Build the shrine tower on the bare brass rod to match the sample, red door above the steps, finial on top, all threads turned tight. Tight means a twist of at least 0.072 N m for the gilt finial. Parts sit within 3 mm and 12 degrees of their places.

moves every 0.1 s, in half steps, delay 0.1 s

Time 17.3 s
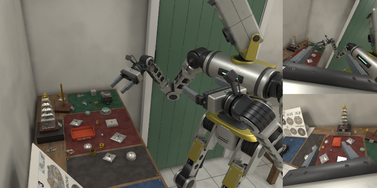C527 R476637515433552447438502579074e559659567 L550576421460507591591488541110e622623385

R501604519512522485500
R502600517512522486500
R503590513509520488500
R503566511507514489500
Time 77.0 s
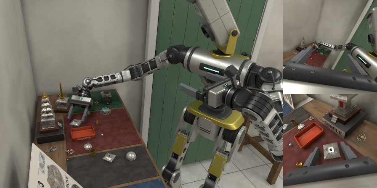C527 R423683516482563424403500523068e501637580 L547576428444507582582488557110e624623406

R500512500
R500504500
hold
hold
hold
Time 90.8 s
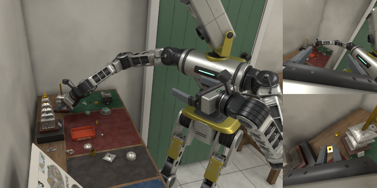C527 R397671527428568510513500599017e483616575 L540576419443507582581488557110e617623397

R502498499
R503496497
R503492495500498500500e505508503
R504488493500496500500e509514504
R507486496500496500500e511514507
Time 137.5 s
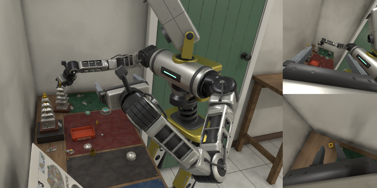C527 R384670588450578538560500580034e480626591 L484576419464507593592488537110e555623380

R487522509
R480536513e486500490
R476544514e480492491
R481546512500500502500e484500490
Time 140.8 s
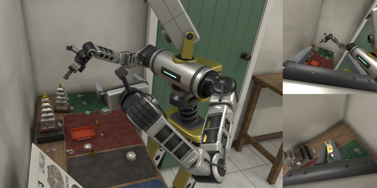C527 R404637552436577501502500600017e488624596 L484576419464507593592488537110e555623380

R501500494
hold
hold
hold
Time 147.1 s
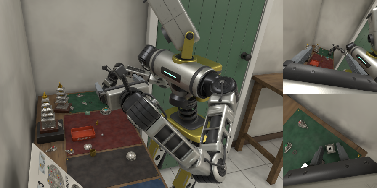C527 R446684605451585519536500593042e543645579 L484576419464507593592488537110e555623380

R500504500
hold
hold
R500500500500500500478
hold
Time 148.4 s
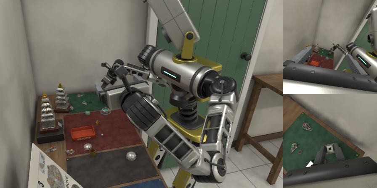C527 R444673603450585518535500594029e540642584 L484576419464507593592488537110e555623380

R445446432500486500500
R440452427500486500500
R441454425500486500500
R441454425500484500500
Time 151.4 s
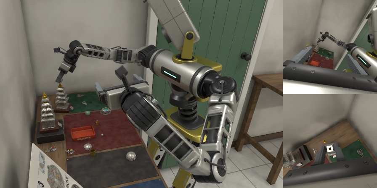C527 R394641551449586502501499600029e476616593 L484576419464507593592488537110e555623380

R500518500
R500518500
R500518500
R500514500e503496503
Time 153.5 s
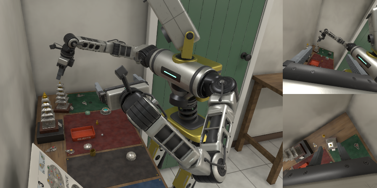C527 R397634551467594501501499600046e470602592 L484576419464507593592488537110e555623380

R502494500499500496500
hold
hold
hold
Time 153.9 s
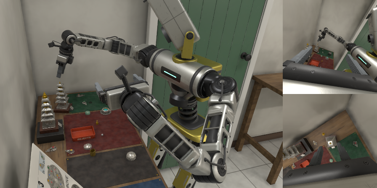C527 R397633551470595501501500600046e469601592 L484576419464507593592488537110e555623380

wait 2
R500500500502498500500
R500502502502496500500
R500502502502490499500
R500502502505486497500
R499504504507482498500e497504497
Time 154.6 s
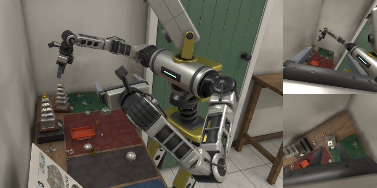C527 R397633552470595501496498600046e469600592 L484576419464507593592488537110e555623380

R499504504507476496500
R501504504507470496500e499510498
R501506504509466496500
R499508504510462494500e495510495
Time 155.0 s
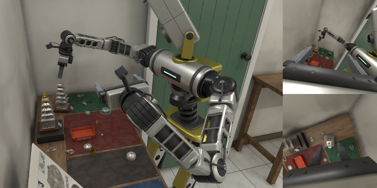C527 R397634552473596500476493597046e469602592 L484576419464507593592488537110e555623380

R499506506510456494500e495510495
R499506504510452494500e495508495
R499506504512450493500e495506495
R500506502512446493500e492508492
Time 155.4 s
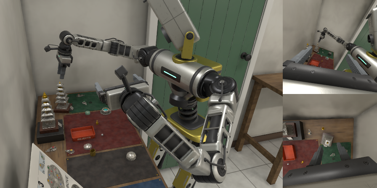C527 R397636553477597500444487582046e467604590 L484576419464507593592488537110e555623380

R500508500512442493500e492506492
R498506500510440494500e492506492
R498504500510438494500e490502491
R499504498510436492500e488504489
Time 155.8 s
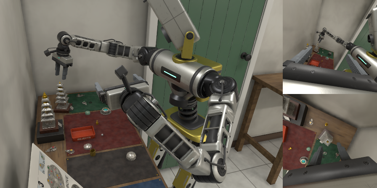C527 R397637554482598499414485549046e466605588 L484576419464507593592488537110e555623380

R499502498510434492500
R499502496508432494500
R497502495505432495500
R497500495507434496500
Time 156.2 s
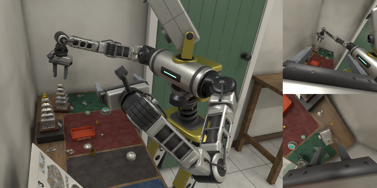C527 R396638553489599498401489493046e463605586 L484576419464507593592488537110e555623380

R497498495507436496500e488498489
R498496493506436493500
R497494495505438495500e485496486
R497494495503440497500
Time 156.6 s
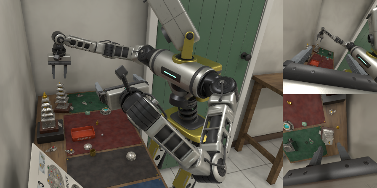C527 R396637551494600498416494447046e460605583 L484576419464507593592488537110e555623380

R499492496503444497500e490492491
R497494495503448497500e490490491
R497494495503450497500
R499492498503454497500
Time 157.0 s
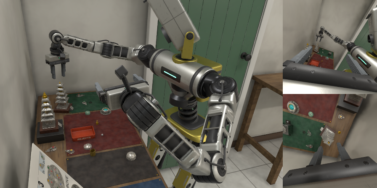C527 R395635551497600499440497420046e458604581 L484576419464507593592488537110e555623380

R499492498502460499500e493492494
R499494498502466499500e495488497
R498494500500472498500
R499494498500478498500
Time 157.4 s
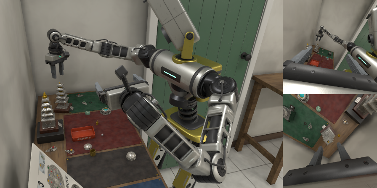C527 R395634550499600500466499406046e457602580 L484576419464507593592488537110e555623380

R499496498500482498500
R498498500500488498500
R500498500
hold
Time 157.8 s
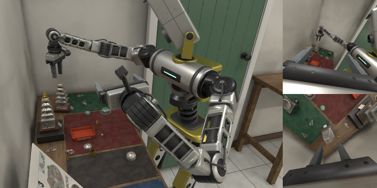C527 R394633550500600500477500403046e456603578 L484576419464507593592488537110e555623380

hold
hold
R487506493500494502490
R471514482500488502500
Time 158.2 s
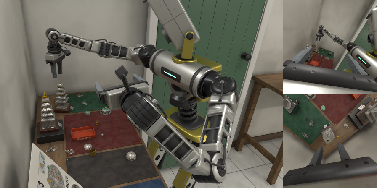C527 R394633549500600500479500402036e455603578 L484576419464507593592488537110e555623380

R451526467500480500500
R438538459502474500500
R442558460502476500500
R456576470500482502500
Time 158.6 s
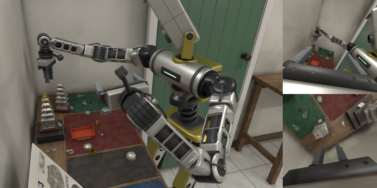C527 R382642541500600500495500400036e448606564 L484576419464507593592488537110e555623380

R475590485500490502500
R490596498
R498596500
R500588500
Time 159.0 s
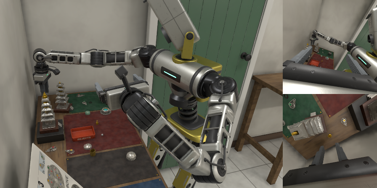C527 R379662539500600500500500400036e448612560 L484576419464507593592488537110e555623380

R500566500
R500540502
R500520500
R500510500
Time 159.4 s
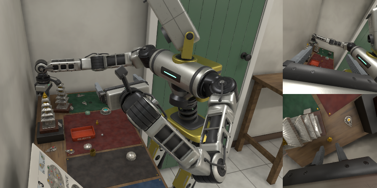C527 R379673539500600500500500400036e448616559 L484576419464507593592488537110e555623380

hold
hold
hold
R504516499500498500500
R509532498
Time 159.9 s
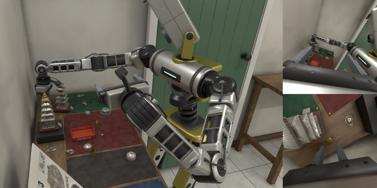C527 R379673539499600500500500400036e449616559 L484576419464507593592488537110e555623380

R507546498
R502554499
R500546500
R500530500
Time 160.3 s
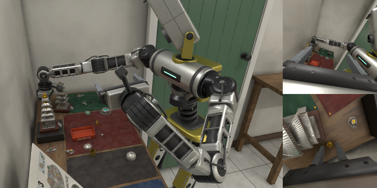C527 R380684539500600500500500400036e449620557 L484576419464507593592488537110e555623380

R500514500
R500506500
hold
hold
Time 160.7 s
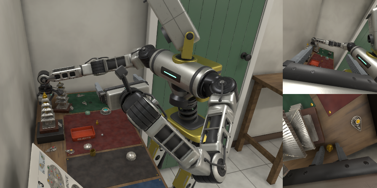C527 R380687539500600500501500400036e449621557 L484576419464507593592488537110e555623380

hold
R500500500500500500474
hold
hold
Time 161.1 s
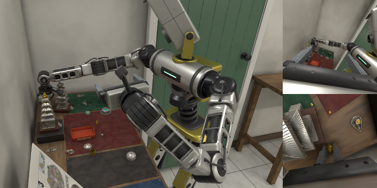C527 R380687539500600500500500400019e449621557 L484576419464507593592488537110e555623380

hold
R500490500
R500474500
R500450502
R500426500
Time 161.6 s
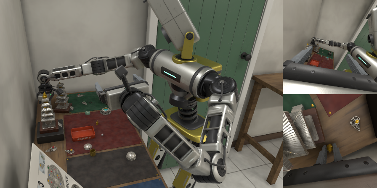C527 R380683539499600500500500400019e449619559 L484576419464507593592488537110e555623380

R500408500
R500400500
R500396500
R500396500
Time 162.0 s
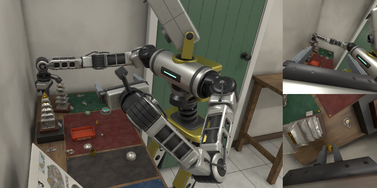C527 R380662539499600500500500400019e448611563 L484576419464507593592488537110e555623380

R505398503
R515404514
R531428531
R552468546
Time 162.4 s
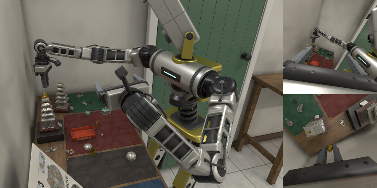C527 R382641541499600500500500400019e449604567 L484576419464507593592488537110e555623380

R555494549
R542502536
R524504519
R512504509500500498500
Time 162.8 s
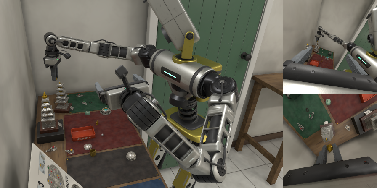C527 R393639550499600500501500400019e457602579 L484576419464507593592488537110e555623380

R505502505
hold
hold
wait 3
R506504500500500498500
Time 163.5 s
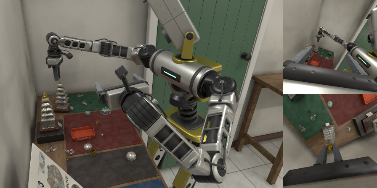C527 R393639551500600500500500400019e457602580 L484576419464507593592488537110e555623380

R512508501
R512512501501500496500
R510512501
R504512499
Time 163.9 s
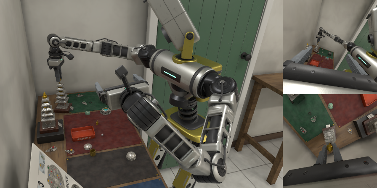C527 R396641551502600501500501400019e458602581 L484576419464507593592488537110e555623380

R502510500
R500510500
R500510500
R500510500
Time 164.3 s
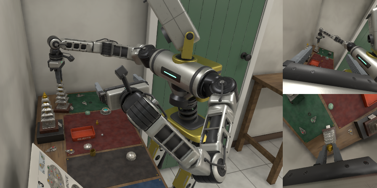C527 R396643551502600501500501400019e459602582 L484576419464507593592488537110e555623380

R500510502
hold
R500504500
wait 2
R500506500502516500500
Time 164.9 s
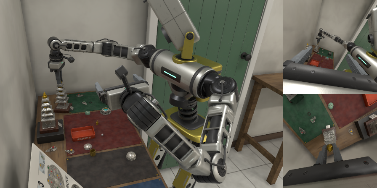C527 R396644551502600501500501400019e459602582 L484576419464507593592488537110e555623380

R500506500502536500500
R500506500502566500500
R500506498502592500500
R500506498502604500500
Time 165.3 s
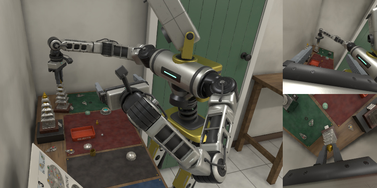C527 R396644551502600501464502407019e459602582 L484576419464507593592488537110e555623380

R500506498502606500500
R500506500502608500500
R500506500502608500500
R498506500502608500500
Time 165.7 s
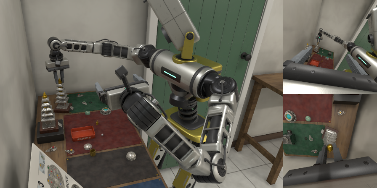C527 R396644551502600502408502461019e459603582 L484576419464507593592488537110e555623380

R498506500502608500500
R498506500502606500500
R498508500501606502500
R500508500501608502500e503494505
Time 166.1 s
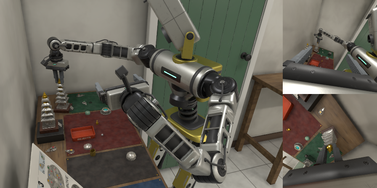C527 R396644551502600501408502540019e458603581 L485576419464507593592488537110e555623380

R500506500502608500500
R498506500502608500500
R500506500502608500500
R500508500502606500500
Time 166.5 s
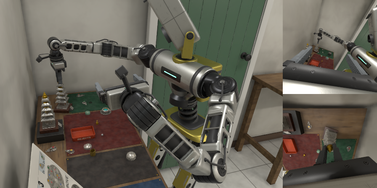C527 R396644551502600501466500594019e459603582 L485576419464507593592488537110e555623380

R500506500502606500500
R500506500502608500500
R500508500502608500500
R500508500502608500500
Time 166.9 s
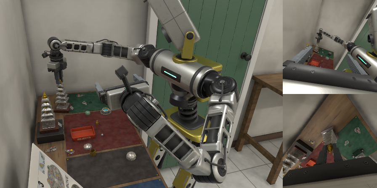C527 R396644551502600501545499589019e459603582 L484576419464507593592488537110e555623380

R500508500502606499500
R500508500502606499500
R500506500504608501500
R500506500504608501500
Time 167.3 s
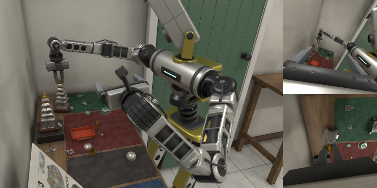C527 R396645551502600501595498530019e459603581 L485576419464507593592488537110e555623380

R500504500502608500500
R500502500502608500500
R500502500502600500500
R500502500500562500500
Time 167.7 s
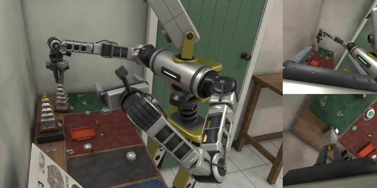C527 R396645551502600502587499451019e458604581 L484576419464507593592488537110e555623380

R500502500500522500500
hold
hold
R500502500500498500510
